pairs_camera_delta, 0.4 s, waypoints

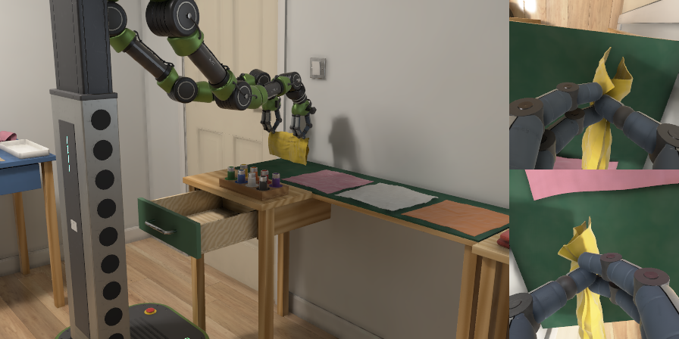R 189 -137 2257, -1 97 24, -79 14 -60, 0, tips 0 -7 140, 12 -4 143, -12 1 143. L 73 -171 2393, 0 97 24, 75 -16 64, 0, tips 0 9 141, 12 -2 142, -12 3 145. Base. Camera 1337, 0 -97 -24

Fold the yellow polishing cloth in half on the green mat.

R: position x=+1 y=-5 z=+0 rotation rx=-0.1 ry=-0.2 rz=-0.1 thumb thumb_x=+0 thumb_y=+18 thumb_z=-10 index index_x=+0 index_y=-15 index_z=-9 middle middle_x=+0 middle_y=-14 middle_z=-8 | L: position x=+1 y=-6 z=+1 thumb thumb_x=+0 thumb_y=-20 thumb_z=-11 index index_x=+0 index_y=+12 index_z=-6 middle middle_x=+0 middle_y=+20 middle_z=-12
